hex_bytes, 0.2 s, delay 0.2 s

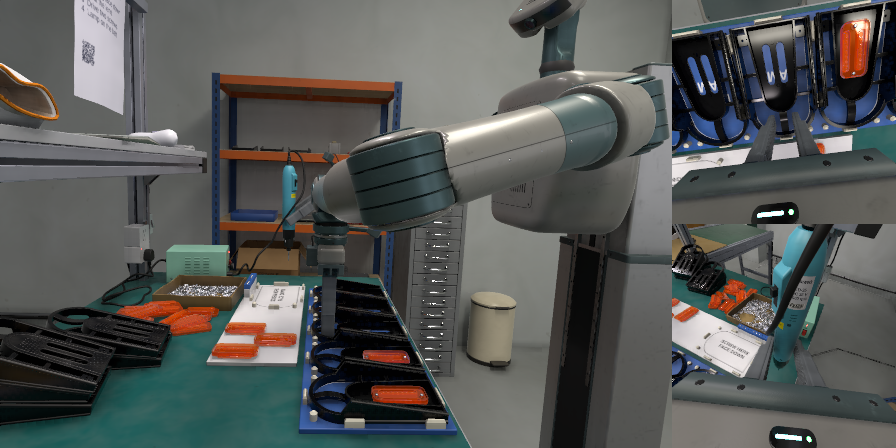R -128 149 1189, -75 59 -31, -37 1 93, 36. L -5 307 787, 0 100 0, 4 0 -100, 31. Base. Camera 328, 0 13 99, 100 -4 0

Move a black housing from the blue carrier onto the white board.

800800800800800800CCA8018007D4800800800FFF800800800
